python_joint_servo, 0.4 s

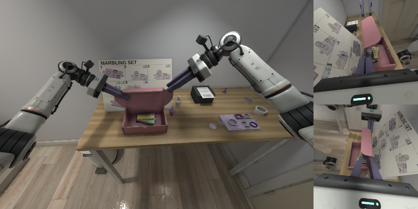R joints 72 35 -48 77 -77 85 -47, 568 -96 216, 7 73 -68, 100 -10 1, 25. L joints 63 26 -34 55 -83 91 -72, 602 116 144, 0 -82 -58, -100 1 -2, 2. Torso joints 263. Base. Head -4 42. Camera 153 -6 489, 74 -5 -67, -7 -100 0
right.servo_j([1.260, 0.613, -0.840, 1.338, -1.351, 1.475, -0.823])
right.gripper.move(0.025)
left.servo_j([1.100, 0.447, -0.598, 0.961, -1.443, 1.590, -1.261])
left.gripper.move(0.002)
torso.move(0.263)
base.move(0.000, 0.000, 0.000)
head.move(-0.070, 0.734)

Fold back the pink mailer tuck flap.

right.servo_j([1.413, 0.527, -0.948, 1.157, -1.463, 1.612, -0.869])
right.gripper.move(0.030)
left.servo_j([1.097, 0.449, -0.598, 0.969, -1.442, 1.589, -1.257])
left.gripper.move(0.030)
head.move(-0.072, 0.734)
